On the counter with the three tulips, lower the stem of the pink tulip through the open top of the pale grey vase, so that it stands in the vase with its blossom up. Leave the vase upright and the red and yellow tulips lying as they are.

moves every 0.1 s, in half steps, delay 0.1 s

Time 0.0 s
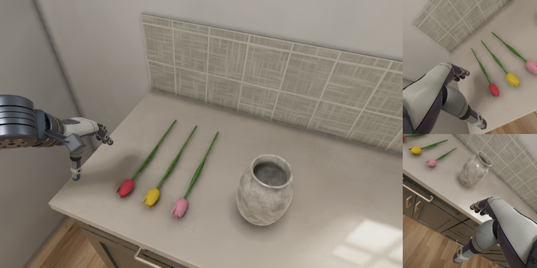C546 R523626249500600500535500594096t515488623i521606624m504606625r487607622l472604602e520635167 L441621345500600500465500406096t515512623i521394624m504394625r487393622l472396602e356606315

hold
B502500495
B506500484
B512500468
B517500453
B522501441
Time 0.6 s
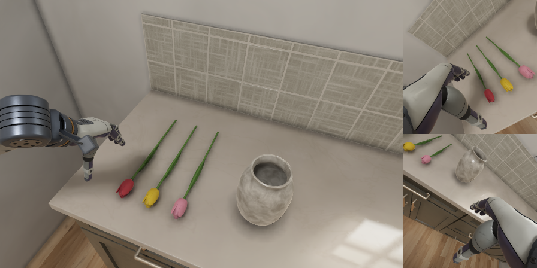C546 R528626242500600500543500590096t515488623i521606624m504606625r487607622l472604602e519635161 L455621344500600500457500410096t515512623i521394624m504394625r487393622l472396602e368606322

B525503434
B526504431
B526504431
B524505435
B520506444
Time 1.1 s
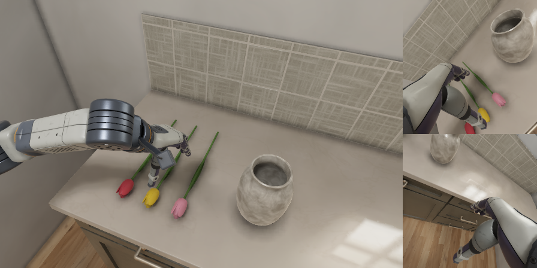C546 R540626220500600500564500577096t515488623i521606624m504606625r487607622l472604602e510635144 L494621338500600500436500423096t515512623i521394624m504394625r487393622l472396602e404605338

B515506454
B510504470
B505502486
hold
hold
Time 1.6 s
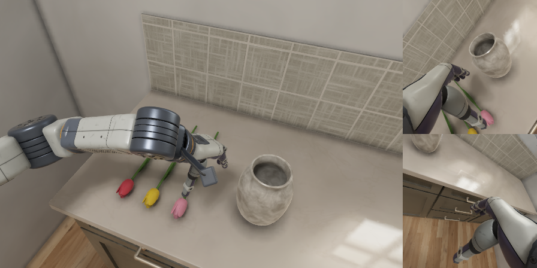C546 R542626211500600500571500570096t515488623i521606624m504606625r487607622l472604602e504635138 L508621333500600500429500430096t515512623i521394624m504394625r487393622l472396602e418605342

hold
hold
hold
L489524527498520500500t500497501i500503501m500504500r500504500l500502501
L479546552498540500500t500489501i500512501m500512500r500512500l500509505
